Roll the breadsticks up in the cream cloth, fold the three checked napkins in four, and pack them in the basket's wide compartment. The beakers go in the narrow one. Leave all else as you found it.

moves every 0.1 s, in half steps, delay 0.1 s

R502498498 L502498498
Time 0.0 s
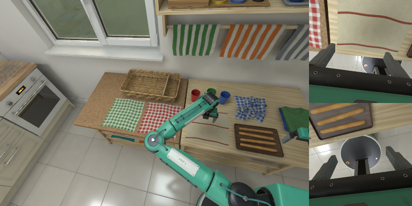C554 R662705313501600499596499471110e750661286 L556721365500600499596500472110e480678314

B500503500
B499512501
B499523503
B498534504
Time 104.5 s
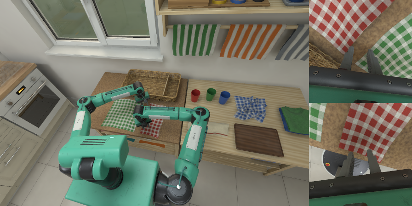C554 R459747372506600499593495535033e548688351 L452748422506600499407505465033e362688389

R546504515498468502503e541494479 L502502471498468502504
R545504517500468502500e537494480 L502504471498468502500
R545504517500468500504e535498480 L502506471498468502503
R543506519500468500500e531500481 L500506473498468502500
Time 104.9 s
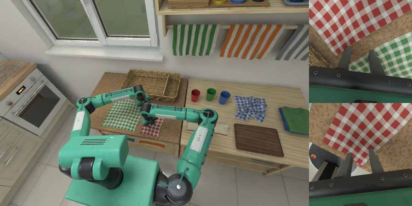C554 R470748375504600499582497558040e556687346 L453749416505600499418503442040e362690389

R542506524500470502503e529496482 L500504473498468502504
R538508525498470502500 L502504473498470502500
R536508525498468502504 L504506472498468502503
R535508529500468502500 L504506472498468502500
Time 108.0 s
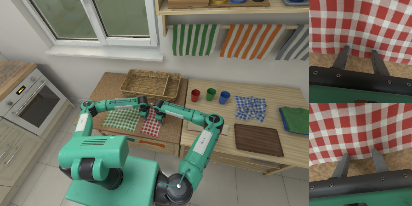C554 R484763393500600500529500596050e561693342 L455764403500600500471500404050e364698388

hold
R500504498500500500496 L500502498500500500496
hold
hold
hold
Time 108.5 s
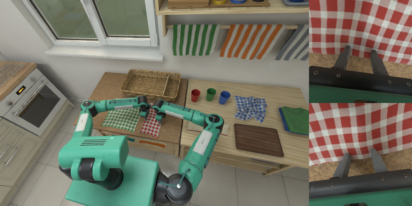C554 R484763393500600500529500596046e561693342 L455764403500600500471500404046e364698388

R500504500500502500494 L500502498500500500494
hold
hold
hold
R502504498500500500494 L500502500500500500494
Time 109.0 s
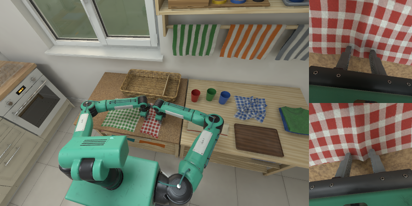C554 R484763393500600500529500596041e561693342 L455764403500600500471500404041e364698388

hold
hold
hold
R502504498500500500495 L500502498500500500495
hold
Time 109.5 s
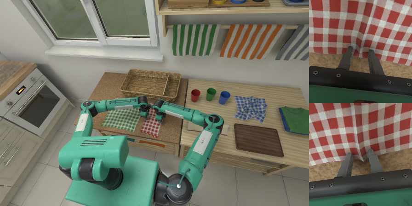C554 R484763393500600500529500596030e561693342 L455764403500600500471500404030e364698388

hold
hold
R500504498500500500494 L500502498500500500494
hold
hold
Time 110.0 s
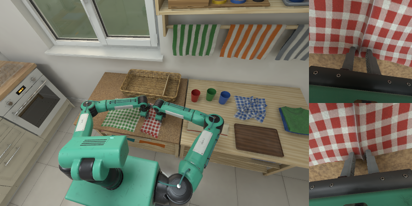C554 R484763393500600500529500596024e561693342 L455764403500600500471499404025e364698388

hold
R502504498500500498495 L500502498502500500494
hold
hold
hold
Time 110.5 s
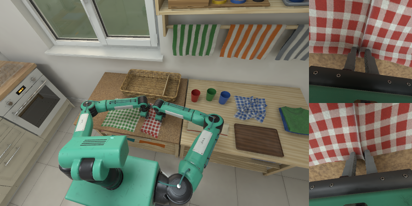C554 R484763393500600500529500596020e561693342 L455764403500600500471500404019e364698388

hold
hold
R502504500500500500508
R500504500
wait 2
R500502498500500500509
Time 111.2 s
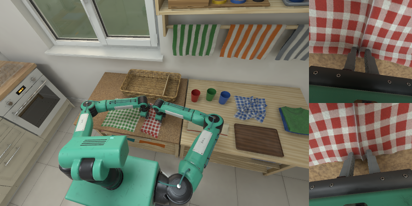C554 R484763393500600500529500596028e561693342 L455764403500600500471500404019e364698388

hold
hold
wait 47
R500502498500500500508
hold
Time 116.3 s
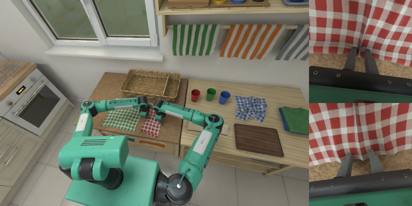C554 R484763393500600500529500596044e561693342 L455764403500600500471500404019e364698388

hold
hold
R500502498500500500508
hold
R500502498
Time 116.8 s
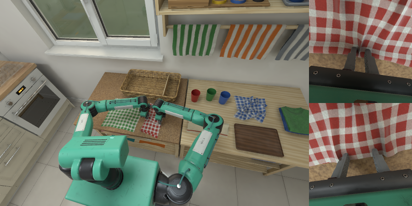C554 R484763393500600500529500596052e561693342 L455764403500600500471500404019e364698388

hold
R496502499
R492502500
R490502502
R488502503
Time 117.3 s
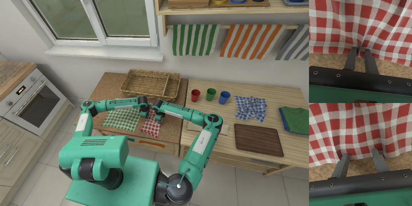C554 R483763393500600500529500596052e559693343 L455764403500600500471500404019e364698388

R488502503
R488502503e488498509
R488502501
R488502501
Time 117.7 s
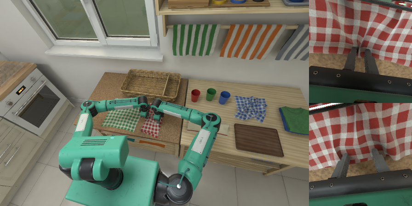C554 R480763394501600500529500596052e557693345 L455764403500600500471500404019e364698388

R490502500
hold
R498498498
R498492498
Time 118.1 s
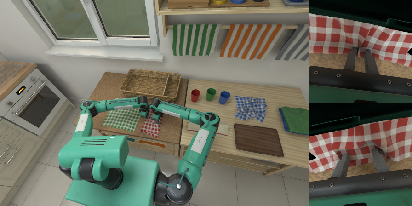C554 R479763394500600500529500596052e556693345 L455764403500600500471500404019e364698388

R503490497
R513492495
R519496492
R521498491
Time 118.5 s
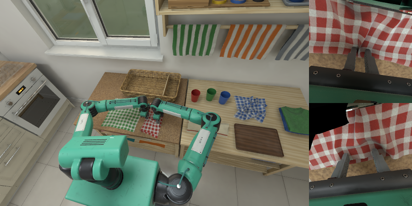C554 R481762393500600500529500596052e559692344 L455764403500600500471500404019e364698388

R521498491
R521498491
R515498495
hold
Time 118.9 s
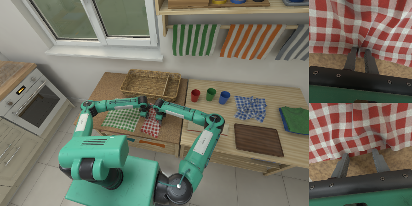C554 R486762392500600500529500596052e562692341 L455764403500600500471500404019e364698388

hold
R500500498
hold
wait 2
R502502498500496500500
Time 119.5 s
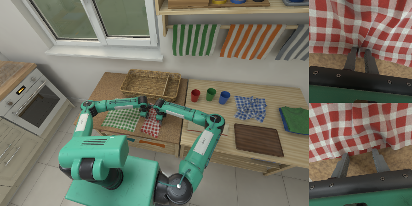C554 R486762392500600500529500596052e562692341 L455764403500600500471500404019e364698388

R501506496500492500500
R499508496500490500500
R499508496500492500500
hold
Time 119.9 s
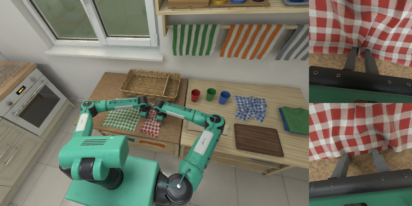C554 R486763392500600500523500597052e562693341 L455764403500600500471500404019e364698388

R500504498500498500500
R500504498500498500493
hold
hold
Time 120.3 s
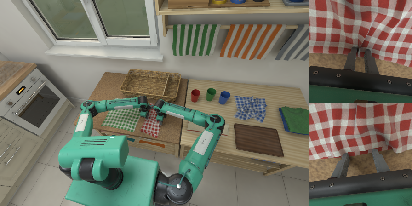C554 R486763391500600500522500598046e562693341 L455764403500600500471500404019e364698388

hold
R502504498500500500495
hold
hold
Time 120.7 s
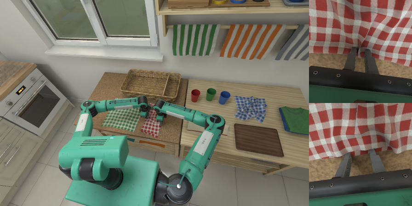C554 R486763391500600500522500598041e562693341 L455764403500600500471500404019e364698388

R502504498500500500494
hold
hold
R502504498500500498494
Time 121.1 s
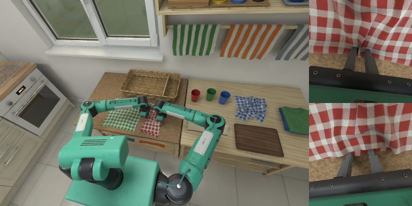C554 R486763391499600500522500598035e563693341 L455764403500600500471500404019e364698388

hold
hold
R500504498500502500494
hold
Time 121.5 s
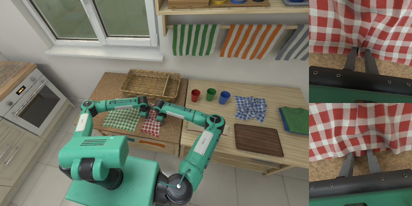C554 R486763391500600500522500597024e562693341 L455764403500600500471500404019e364698388

hold
R502504500500500500495
hold
hold
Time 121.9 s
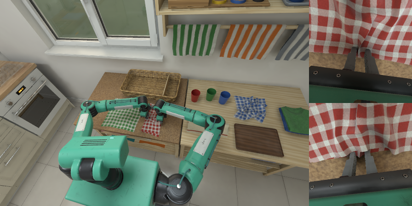C554 R486763391500600500522500598020e562693341 L455764403500600500471500404019e364698388

hold
hold
R502504498502500500494 L498502498500500500495
hold
R500504498500500498500
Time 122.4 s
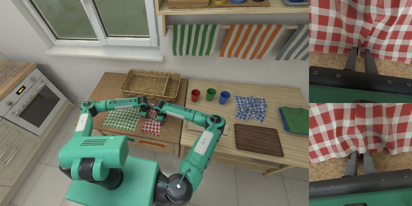C554 R486763391499600501522500598014e563693341 L455764403500600500471500404014e364698388

hold
R502504500500500500496 L500502500500500500495
hold
hold
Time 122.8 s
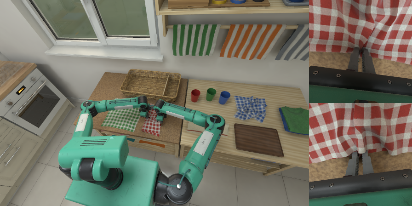C554 R486763391500600500522500598010e562693341 L455764403500600500471500404009e364698388

hold
R502504500500502498497 L498502500500500500497
hold
R500504498500500500504
L500502498
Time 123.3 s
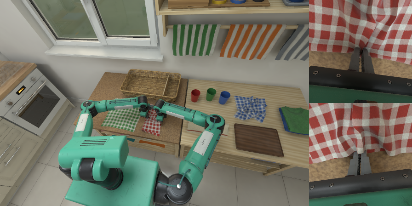C554 R486763391500600500522500597004e562693341 L455764403500600500471500404006e364698388

R502504498500500500497 L500502498500500500497
L500502498500500500504
L498502498500500500504
hold
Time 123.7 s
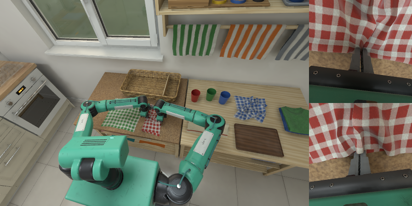C554 R486763391500600500522500598002e562693341 L455764403500600500471500404004e364698388

hold
R500502500500500498504
hold
hold
hold
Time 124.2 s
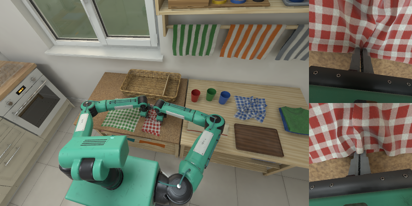C554 R486763391500600500522500598002e562693341 L455764403500600500471500404004e364698388

hold
R502500500 L500500498
R502494500 L498496498
R502486502 L498486498500498500500
R500478502e500486502 L498478498502498500504
R500470502500502500500e502480502 L498470498
R503462503 L500462500500498500500
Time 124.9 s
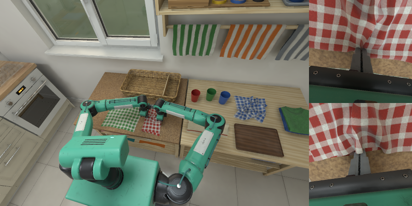C554 R486760392500600500522500598002e563690341 L455761403500600500472500404002e363696388

R504458507 L500458502e505476505
R504458509 L501458504
R503456514 L500458508500498500500
R503456516 L500456510
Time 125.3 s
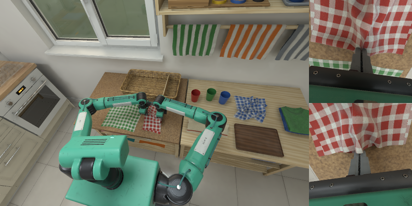C554 R487751394500600500523500597002e563686342 L455752404500600500473500404002e363691389

R505458515 L503456512500498502500
R506458517 L503458514
R506460519500502500500 L503460516500498500500
R506460519 L503460516
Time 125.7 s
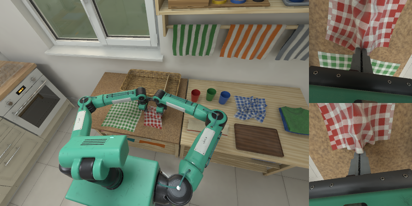C554 R488742398500600500523500597002e562681343 L456743408500600500475500403002e365687390

R507460521 L501460516500498500500
R507460523e491478508 L502462518
R507462523e490476508 L505462522e509488502
R507464523 L505462522e515480503
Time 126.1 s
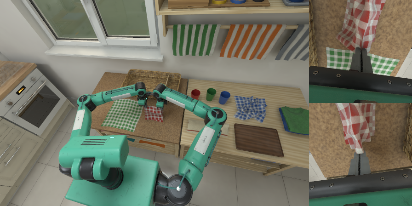C554 R489733404500600500524500597002e560676344 L456734412501600499476499403002e366683390

R507468523 L505466522502498502500e515474503
R507468521 L505470522
R505478515 L504478518
R505480513 L503480514
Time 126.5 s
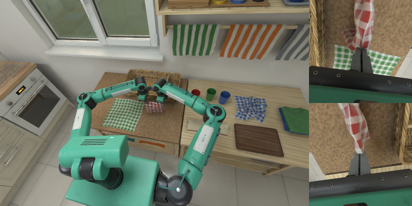C554 R490727409500600499524501597002e558673345 L458727417500600500477500403002e369678391

R504486507 L502486508
R501490504502500500500 L501492504
R500494502
L498498498
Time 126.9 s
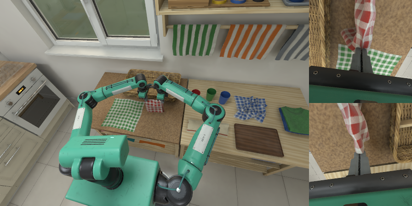C554 R491724411500600500524500597002e557672346 L458725419500600500477500403002e370677391

L498498498
hold
hold
hold
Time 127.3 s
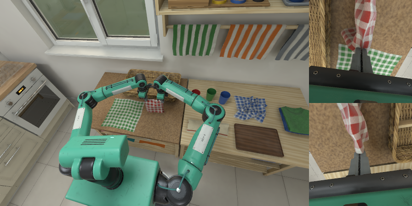C554 R491724411500600500524500597002e557672346 L458725419500600500477500403002e370677391

hold
hold
hold
hold
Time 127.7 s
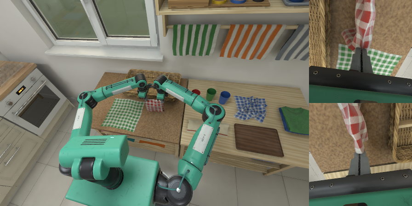C554 R491724411500600500524500597002e557672346 L458725419500600500477500403002e370677391

hold
hold
hold
hold
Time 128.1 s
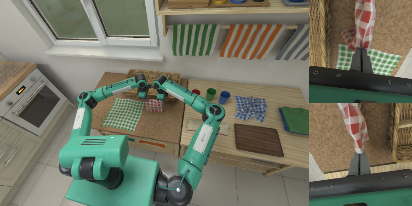C554 R491724411500600500524500597002e557673346 L458725419500600500477500403002e370677391

hold
hold
hold
hold
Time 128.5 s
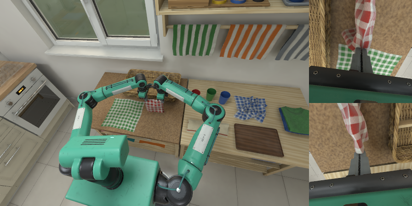C554 R491724411500600500524500597002e557673346 L458725419500600500477500403002e370677391

R501500494 L499500496
R500502490 L496502493
R497504486502500500500 L495504485502500500500
R496506480504500499500 L493506479
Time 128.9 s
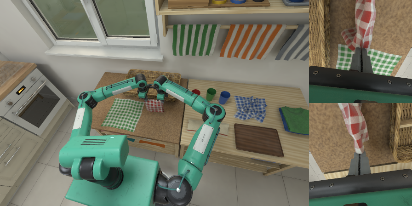C554 R491725410500600500524500597002e558673345 L458726418500600500477500403002e369678391

R495510475503500497500 L493510475504500499500
R494514471503500497500 L492514471506500499500
R492520465506500499500 L491520465506500499500
R492524463508500498500 L490524463508500498500
